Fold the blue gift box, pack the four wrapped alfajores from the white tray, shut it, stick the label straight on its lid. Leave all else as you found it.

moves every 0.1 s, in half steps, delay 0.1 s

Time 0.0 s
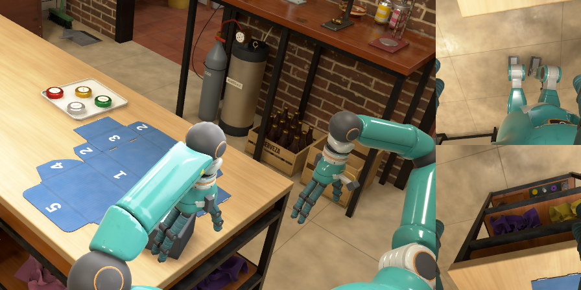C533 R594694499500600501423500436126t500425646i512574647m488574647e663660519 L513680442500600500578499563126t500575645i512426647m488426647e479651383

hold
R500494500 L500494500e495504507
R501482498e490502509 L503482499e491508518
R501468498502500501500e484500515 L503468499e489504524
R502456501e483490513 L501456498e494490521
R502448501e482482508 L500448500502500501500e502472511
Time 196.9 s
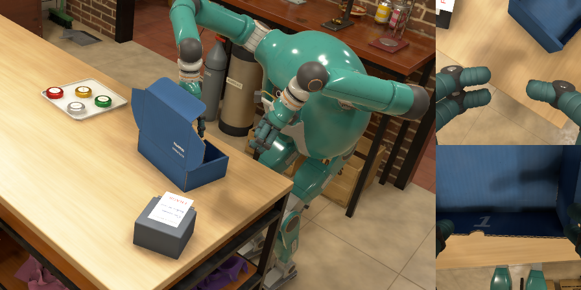C533 R509700587508599488436515575111t500436645i512564646m488564646e495637669 L553672528460591511516495599031t500525630i512477631m488477631e645635539

R500498500m500488503
R503490499i500491502
R500478500i500506499m500505499
R500484500i500511498m500509498
Rm500509498
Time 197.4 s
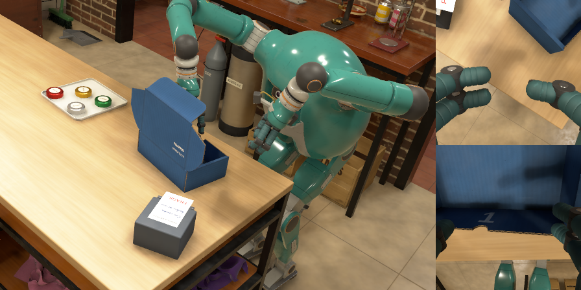C533 R510698587514598484437521574100t500436645i512553649m488553649e494637672 L552672528460591511516495599031t500525630i512477631m488477631e645635539

hold
R500500500m500503499
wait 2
Rt500499501i500501500m500501500
Rt500496501i500504500m500503500
Rt500493500i500508500m500507500
Rt500491500i500510500m500509500
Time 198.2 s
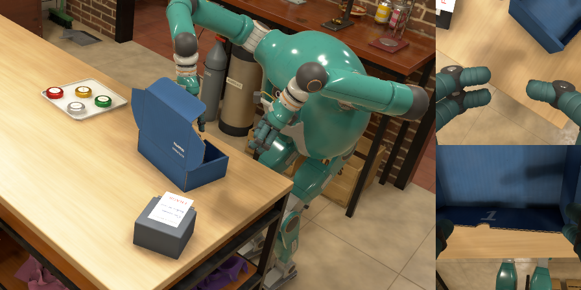C533 R510697587515597483437522574112t500434646i512564647m488564647e494637672 L552672528460591511516495599031t500525630i512477631m488477631e645635539

Rm500507500
Rt500496500m500504500
Ri500501500
hold
hold
R481494536500502511500t500509500i500491500m500491500e496480535
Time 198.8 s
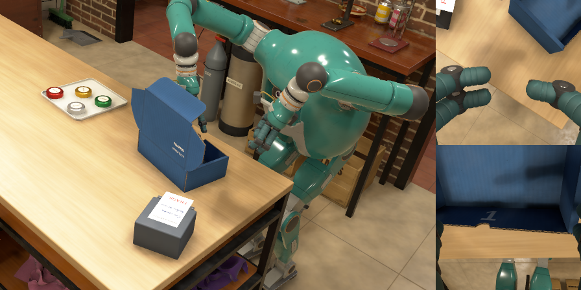C533 R510697587515597483437522574126t500425646i512574647m488574647e494637672 L552672528460591511516495599031t500525630i512477631m488477631e645635539

R462486571499502521500t500512500i500488500m500488500e489468572
R448482585498502523500t500510499i500490499m500489499e486472586
R443486581500502519500t500508499i500490499m500490499e488484581
R435490574501502515500t500507500i500489500m500489500e490494575
R430492570502500513500t500506500i500488500m500488500e491502571
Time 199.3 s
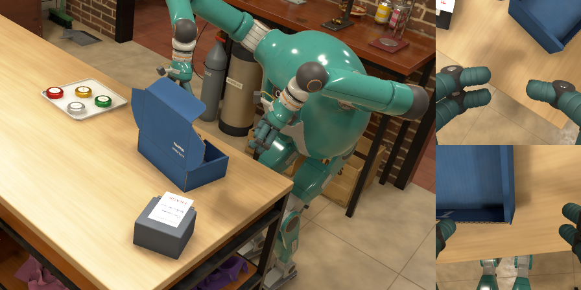C533 R497694605498598482435513575102t500439646i512558647m488558646e491632689 L552672528460591511516495599031t500525630i512477631m488477631e645635540

R429494568500500511500t500506500i500488500m500487500e493506568
R427494567500500511500t500507500i500489500m500489500e495508566
R424494564500502511500t500508500i500495500m500495500e497510561
R424496562501502509500t500508500i500496500m500497500e499512557
R421496559502500507500t500509500e501512551
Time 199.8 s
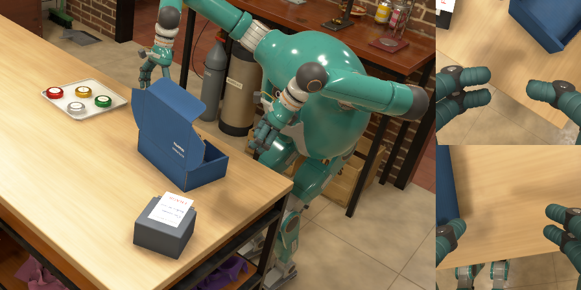C533 R477692623488598482435506576077t500450646i512544647m488544646e490633708 L552672528460591511516495599031t500525630i512477631m488477631e645635539

R418496557500500506500t500504500i500493500m500493500e501514545
R416496555501500504500t500500499i500499500m500499500e502512537
R415496552501500504500t500502500i500498500m500498500
R414496550t500502500i500502500m500502500
R414498550501502504500
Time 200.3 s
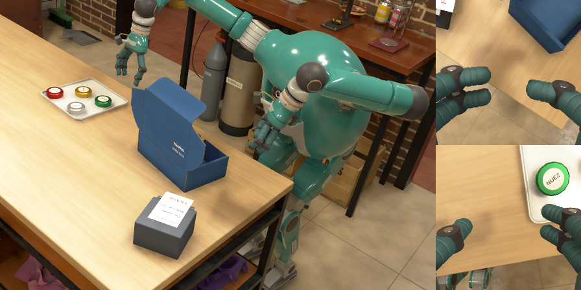C533 R454691638483597482435503576068t500455646i512540647m488540646e490637719 L552672528460591511516495599031t500525630i512477631m488477631e645635539

R416498550
R415496552501500504500
R413496552501500504500
R421496548501500504500
R451498529
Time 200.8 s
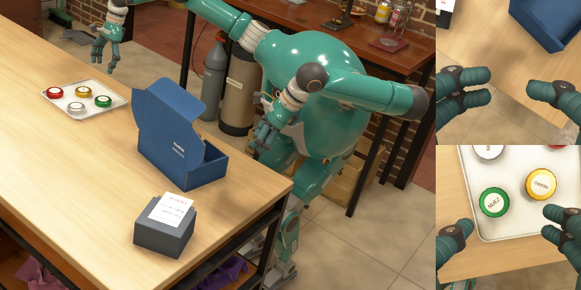C533 R429690653480596483435500576068t500457646i512541647m488541646e489641721 L552672528460591511516495599031t500525630i512477631m488477631e645635539

R483500511499500502500
hold
hold
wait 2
R499498497
hold
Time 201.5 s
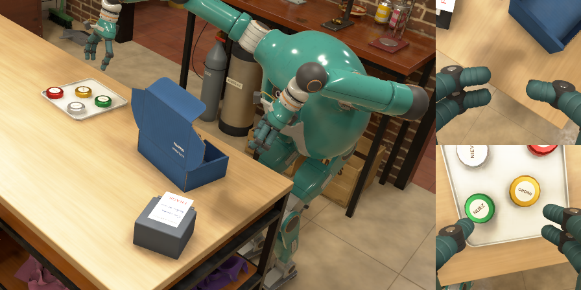C533 R427689655480596482435500576068t500457646i512541647m488541646e489641721 L552672528460591511516495599031t500525630i512477631m488477631e645635539

hold
hold
B504500500
B516500500
B527500501
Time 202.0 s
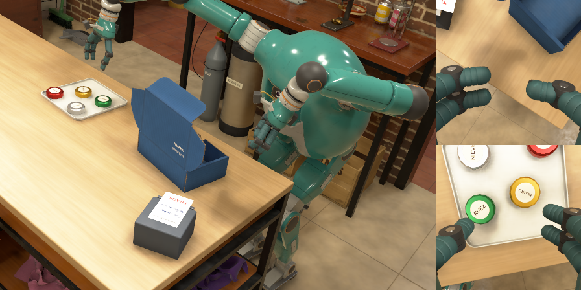C533 R426689654479596482435500576068t500457646i512541647m488541646e488641721 L552672528460591511516496599031t500525630i512477631m488477631e645635539

B531500501
B522500500
hold
hold
hold
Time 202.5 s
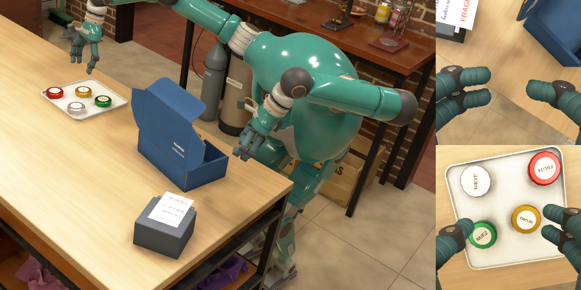C533 R417690646480596482435500576068t500457646i512541647m488541646e479641713 L543672520460591511516495599031t500525630i512477631m488477631e636635532

hold
hold
hold
hold
hold
